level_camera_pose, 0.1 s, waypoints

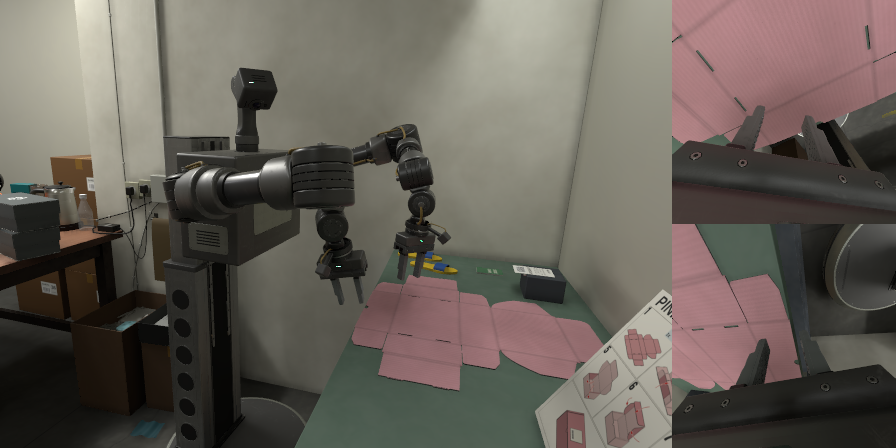R 50 403 917, 26 95 16, -94 21 25, 40. L 219 388 1060, -9 100 3, -83 -6 -55, 50. Base. Camera 493, 1 23 97, 100 -3 0
R513601479526595516406521525040 L555597515491600503417494445050 B500500500

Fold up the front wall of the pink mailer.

R512603488534594502409533526040 L566605518488599504452498412050 B500500501
